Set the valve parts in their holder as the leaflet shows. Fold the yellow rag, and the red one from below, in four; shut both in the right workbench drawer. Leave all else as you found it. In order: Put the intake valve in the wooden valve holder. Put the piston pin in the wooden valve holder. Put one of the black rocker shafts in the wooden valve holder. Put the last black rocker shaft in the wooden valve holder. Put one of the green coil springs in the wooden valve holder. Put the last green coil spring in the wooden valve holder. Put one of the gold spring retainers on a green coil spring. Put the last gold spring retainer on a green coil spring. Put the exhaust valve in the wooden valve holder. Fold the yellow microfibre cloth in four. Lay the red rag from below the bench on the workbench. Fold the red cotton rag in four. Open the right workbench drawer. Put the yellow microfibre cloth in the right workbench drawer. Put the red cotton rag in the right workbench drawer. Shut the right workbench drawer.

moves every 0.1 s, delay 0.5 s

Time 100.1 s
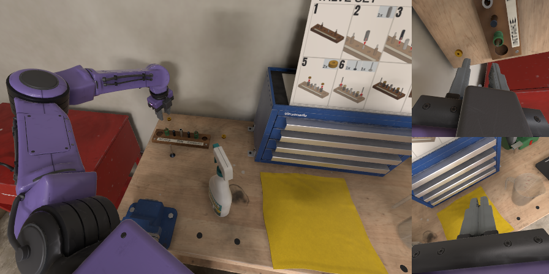C548 R606569283538564567587501450004e621559175 L453639408493597521434511426036e415558329 E535548

L499499513508523505500
L499498513508523505500
L499499513508523505500
L499499512508523505500
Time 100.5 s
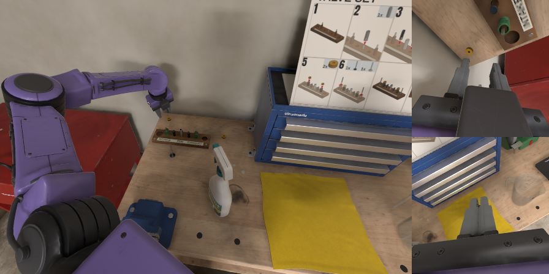C548 R606569284538564567587501450004e621559175 L453639412494595531417513445036e413559329 E535548

L499499512508523505500
L500498512509524505500
L500499513509524505500
L500499513509524505500
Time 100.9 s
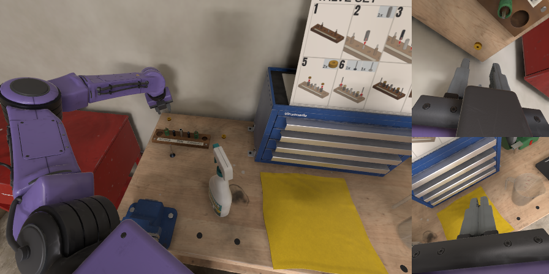C548 R606569284538564567587501450004e621559175 L453638416499592540405512470036e411561327 E535548

L500502513508522505500
L500513513506518504500
L501525514504512503500e513506511
L501534515
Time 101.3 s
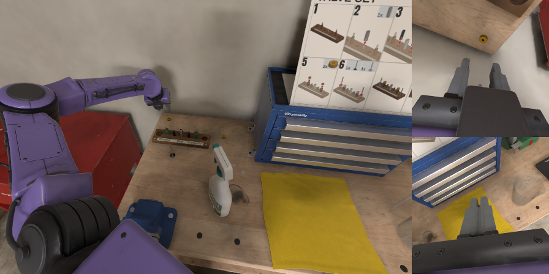C548 R606569284538564567587501450004e621559175 L452638421506587549400506501036e408563326 E535548

L502537514
L502532511501501500500
L502525507
L500514504
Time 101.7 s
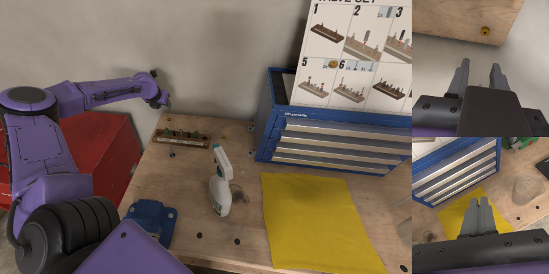C548 R606569284538564567587500450004e621559175 L453641425513584553403501523036e409565327 E535548

hold
hold
hold
L500501500
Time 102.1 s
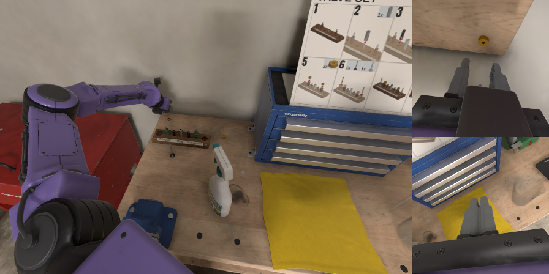C548 R606569283538564567587500450004e620559175 L453651429514583553403500526036e415566331 E535548

L500503500
L500505500
L501506501
L501507501
L501507501
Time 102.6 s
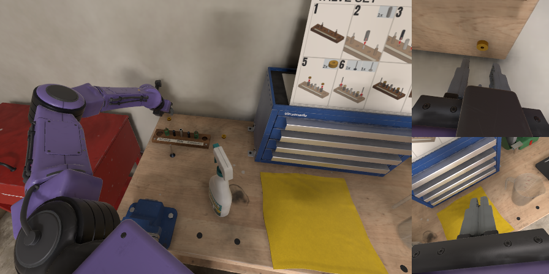C548 R606569284538564567587500450004e621559175 L453654430514583554403500526036e417568332 E535548

L500508501
L500508501
L500508501
L501507501
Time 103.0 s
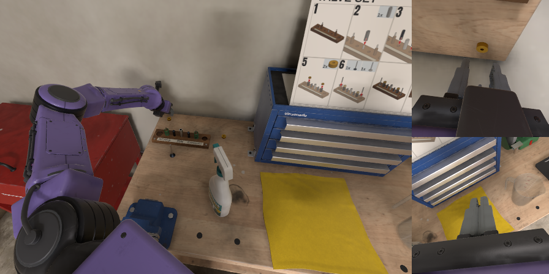C548 R606569284538564567587500450004e621559175 L453655430514583554403500526036e418568333 E535548

L501507501500499500500
L501507501
L500507501
L500507500
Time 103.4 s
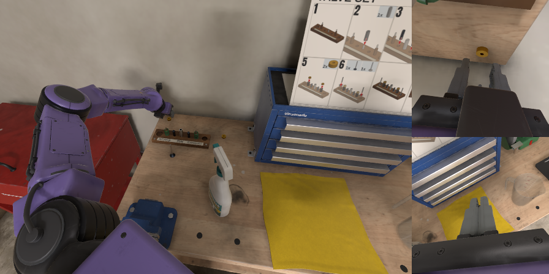C548 R606569284538564567587500450004e621559175 L453658430514583554403500526036e420569334 E535548

L500506500
L500504501
L500503501
hold
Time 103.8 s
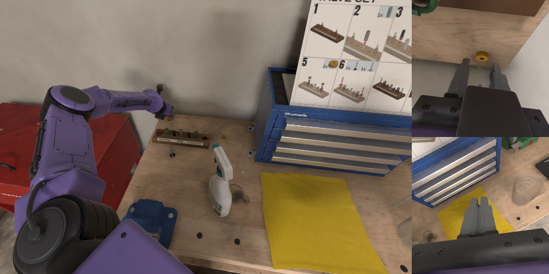C548 R606569283538564567587500450004e621559175 L454660431514583554403500525036e421570334 E535548

hold
hold
L500499499500500499495
hold
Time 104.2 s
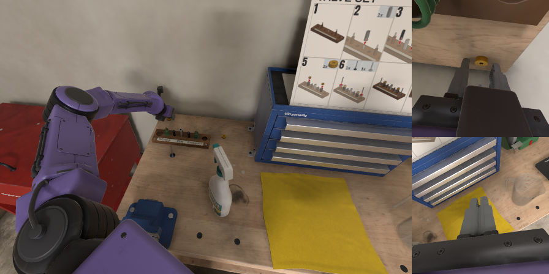C548 R606569283538564567587500450004e621559175 L453662431514583554403500525036e422571335 E535548

L500500500500500500495
L500500500
L500500500500500500495
hold
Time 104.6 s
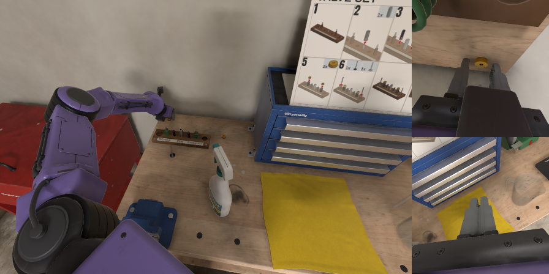C548 R606569284538564567587500450004e621559175 L453663431514583554403500525033e422571335 E535548

L500500500500500500495
hold
hold
hold
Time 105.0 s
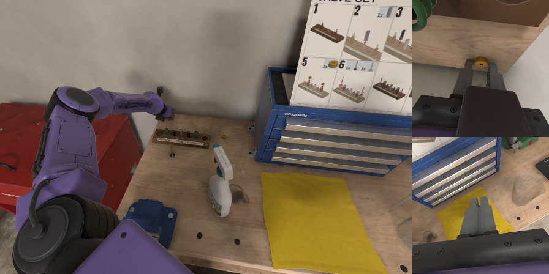C548 R606569284538564567587500450004e621559175 L453662431514583554403500525021e422571335 E535548

L500500500500500500495
hold
hold
L500493499
L500485499
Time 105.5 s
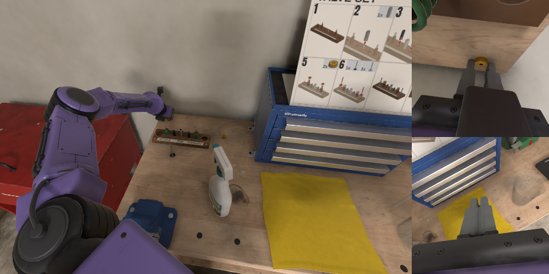C548 R606569284538564567587501450004e621559175 L453662431514583554403500525020e422571335 E535548

L500472498
L499463497
L499458496
L499458495
L499464490e475495483
L500472483e472501481
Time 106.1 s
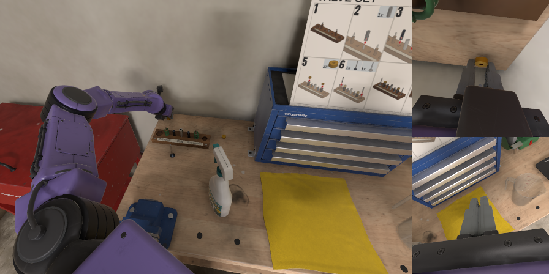C548 R606569283538564567587500450004e621559175 L454659431514583554403500525020e420569334 E535548

L501481473e469506478
L503489465
L504496459
L505499456
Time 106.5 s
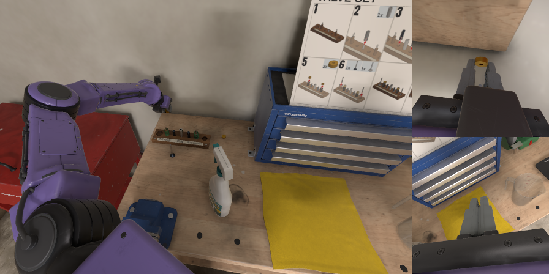C548 R606569284538564567587501450004e621559175 L453647430514583554403500525020e415565331 E535548

L505500456
L505500457
L504503464
L503507472
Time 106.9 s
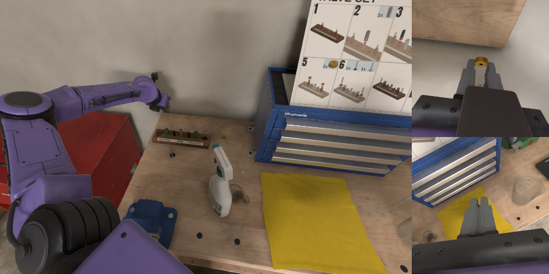C548 R606569284538564567587501450004e621559175 L454640419514583554403500525020e403568322 E535548

L502511483500500500500
L501512492
L501509497
L500505499
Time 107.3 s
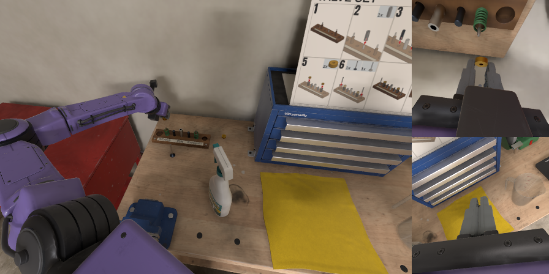C548 R606569284538564567587501450004e621559175 L455640405514583554403500525020e394580312 E535548

hold
hold
hold
hold
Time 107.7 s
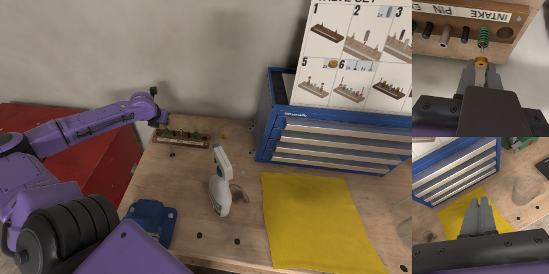C548 R606569284538564567587500450004e621559175 L456643401514583554403500525020e393582310 E535548

L500501500
L501501501
L501503501
L501504501
L501505500500501500500
L500505500
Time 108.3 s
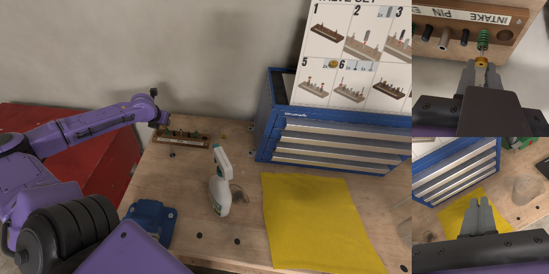C548 R606569284538564567587500450004e621559175 L456644401514583554403500525020e393583310 E535548

L500505500
L500506500
L500506500
L500506500
